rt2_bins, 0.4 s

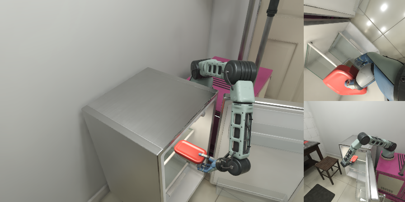R 751 204 591, 0 -100 -2, -1 2 -100, 61, tips 13 14 105, 17 89 104, 4 85 105, -10 85 101, -24 81 89. Camera 1404 487 1504, -59 -54 -60, -63 77 -7

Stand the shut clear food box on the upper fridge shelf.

0 128 56 118 128 128 128 108 128 128 128 128 128 128 128 128 128 128 128 128 128 128 128
